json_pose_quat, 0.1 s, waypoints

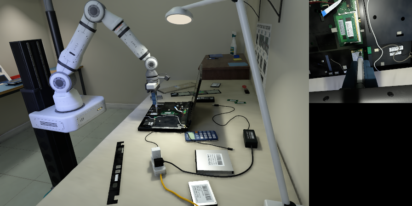R 497 213 95, 1 0 -100, 13 -99 0, 11. Base. Camera 962 -798 505, -39 85 -35, 92 39 -9
{"arm": {"position": [0.497, 0.213, 0.095], "rotation": [0.000, 0.998, 0.067, 0.003], "gripper": 0.011}, "base": [0.000, 0.000, 0.000]}

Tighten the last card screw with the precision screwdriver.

{"arm": {"position": [0.498, 0.210, 0.096], "rotation": [-0.001, 0.904, 0.428, 0.002], "gripper": 0.000}}
